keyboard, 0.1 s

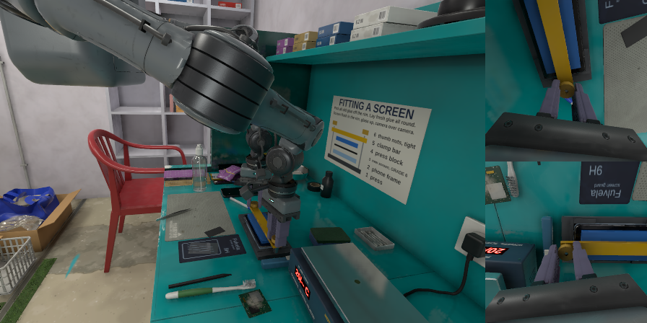R 102 380 554, 0 100 0, -43 0 90, 26. L 55 381 741, 0 100 1, -99 0 13, 24. Base. Camera 1185, 1 31 95, 100 -4 0

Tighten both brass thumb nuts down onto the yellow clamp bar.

R> e11 z15 L> e11 z15
